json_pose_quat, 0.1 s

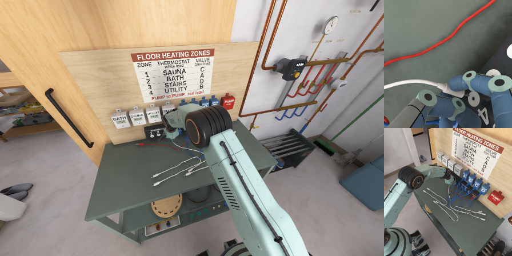R 679 144 46, 37 0 -93, 93 0 37, 19, tips 0 28 100, 11 4 134, -12 3 134. Base. Camera 53 186 685, 72 -21 -66, -28 -96 0
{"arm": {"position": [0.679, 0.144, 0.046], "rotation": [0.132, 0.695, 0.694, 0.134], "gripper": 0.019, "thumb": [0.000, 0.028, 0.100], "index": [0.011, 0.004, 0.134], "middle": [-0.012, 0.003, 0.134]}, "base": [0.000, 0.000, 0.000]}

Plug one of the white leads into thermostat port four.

{"arm": {"position": [0.681, 0.143, 0.046], "rotation": [0.133, 0.693, 0.696, 0.133], "gripper": 0.004, "index": [0.003, 0.002, 0.129], "middle": [-0.003, 0.001, 0.129]}}
